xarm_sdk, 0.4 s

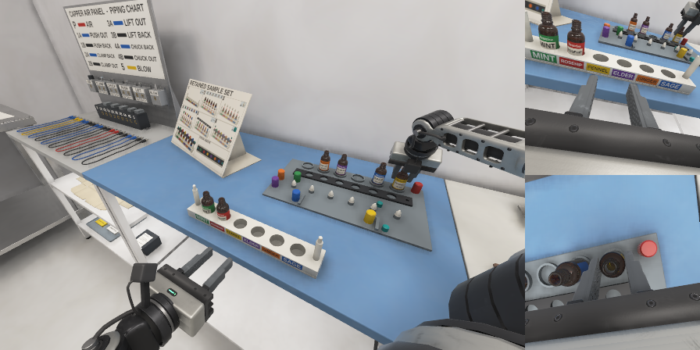R 320 -721 59, 19 -37 -91, -89 -45 0, 32. L 384 -123 45, 43 -88 -17, -90 -44 0, 41. Base. Camera 113 -50 423, 69 -47 -55, -57 -82 0
right.set_servo_cartesian([320.0, -721.5, 58.7, -180.0, -24.7, -63.0])
right.set_gripper_position(250)
left.set_servo_cartesian([383.5, -123.5, 44.6, 180.0, -80.0, -64.0])
left.set_gripper_position(316)
base.move(0.0, 0.0, 0.0)

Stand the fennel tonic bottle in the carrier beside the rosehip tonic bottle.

right.set_servo_cartesian([320.3, -721.2, 82.3, -180.0, -24.7, -63.0])
right.set_gripper_position(196)
